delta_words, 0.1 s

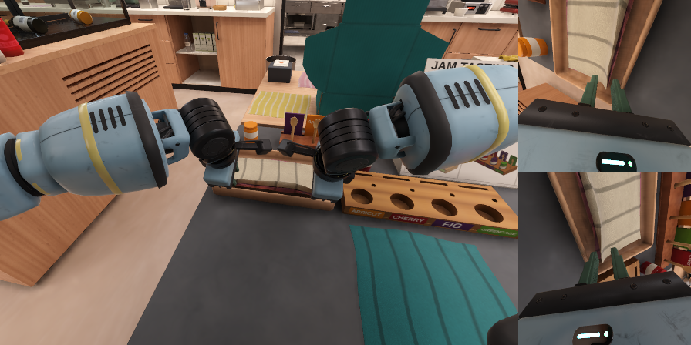R 136 353 349, 7 88 46, 17 -47 87, 23. L -64 356 385, 8 89 46, -15 46 -87, 24. Base. Head -14 42. Camera 410, 0 67 74, 100 0 0

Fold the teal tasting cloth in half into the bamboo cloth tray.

R left 2 up 22 near 13 tipaway 0 open 6 L left 2 up 22 near 13 tipaway 0 open 5 B500500500 E501500
